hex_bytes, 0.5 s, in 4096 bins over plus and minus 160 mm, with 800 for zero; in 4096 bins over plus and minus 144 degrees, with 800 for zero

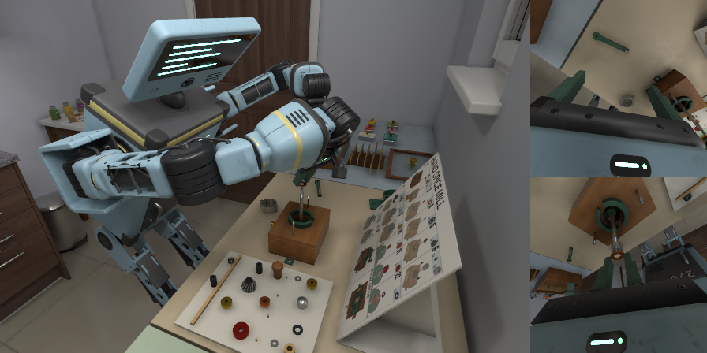R 86 374 672, -28 88 38, -81 0 -59, 21. L 151 395 923, 0 100 -1, 10 -1 -99, 110. Base. Camera 577, -1 48 88, 100 3 0

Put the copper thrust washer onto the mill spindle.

8E27FA9AA800800800E1E800800800800800800000800800800
